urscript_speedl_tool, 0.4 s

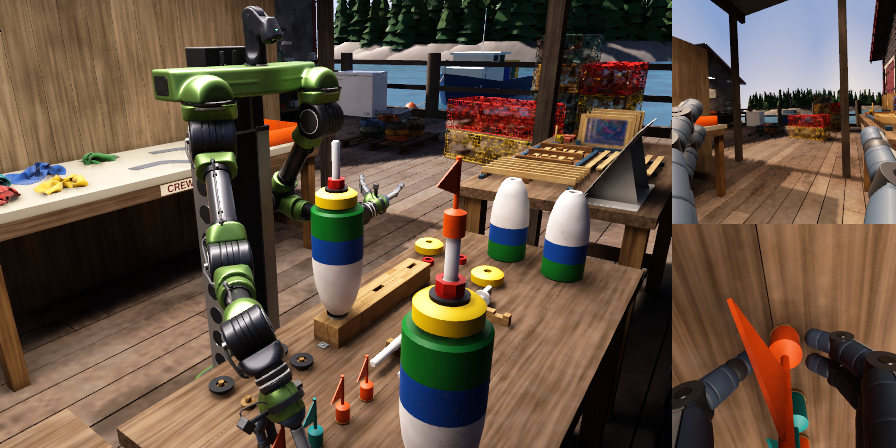R -99 686 708, 0 100 1, -77 -1 64, 34, tips 0 -26 146, 12 26 146, -12 25 147. L 160 494 1816, 23 -38 90, 97 12 -19, 126, tips 0 75 145, 12 -74 147, -12 -74 147. Base. Camera 726, 0 34 94, 100 1 0

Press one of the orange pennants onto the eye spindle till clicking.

speedl(in_tool([0.001, 0.000, 0.014, 0.00, 0.00, 0.00]), a=5) # right
rq_move(214) # right
set_thumb([0.000, 0.014, 0.000]) # right
set_index([0.000, -0.010, 0.000]) # right
set_middle([0.000, -0.014, 0.000]) # right
speedl(in_tool([0.000, 0.000, 0.000, 0.00, 0.00, 0.00]), a=5) # left
rq_move(0) # left
set_thumb([0.000, 0.000, 0.000]) # left
set_index([0.000, 0.000, 0.000]) # left
set_middle([0.000, 0.000, 0.000]) # left
set_base([0.000, 0.000, 0.000])
